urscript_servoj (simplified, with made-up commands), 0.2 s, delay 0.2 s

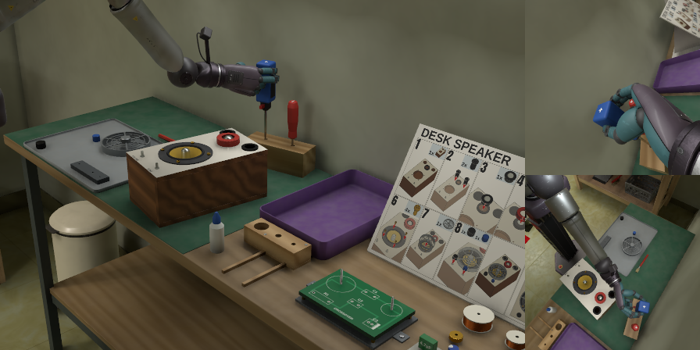R joints 14 68 1 75 13 -43 76, 811 -174 264, 94 26 -21, 26 -96 -4, 36, tips 13 22 124, 24 72 126, 6 73 126, -9 41 58, -20 39 54. Torso joints 886. Base. Camera -424 -1495 821, 62 66 -43, 73 -68 1
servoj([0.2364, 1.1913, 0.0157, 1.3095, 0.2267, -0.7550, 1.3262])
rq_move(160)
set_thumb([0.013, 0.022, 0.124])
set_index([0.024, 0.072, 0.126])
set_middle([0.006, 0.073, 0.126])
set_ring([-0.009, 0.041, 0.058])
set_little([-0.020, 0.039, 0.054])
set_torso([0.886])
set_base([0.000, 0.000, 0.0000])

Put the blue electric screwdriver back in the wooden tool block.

servoj([0.2374, 1.2107, 0.0174, 1.2997, 0.2232, -0.7652, 1.3286])
rq_move(200)
set_thumb([0.018, 0.056, 0.112])
set_index([0.021, 0.052, 0.119])
set_middle([0.005, 0.053, 0.118])
set_ring([-0.010, 0.041, 0.058])
set_little([-0.019, 0.039, 0.055])
